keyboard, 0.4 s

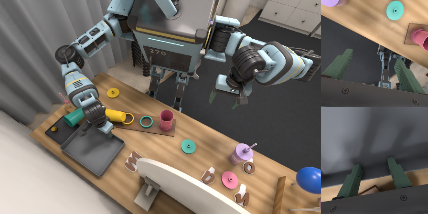R -251 783 342, -1 100 0, -86 -1 51, 50. L 267 522 365, 1 100 0, -96 1 28, 80. Base. Camera 814, 3 84 54, 100 -4 0

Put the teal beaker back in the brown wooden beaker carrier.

R> d1 r5 w1
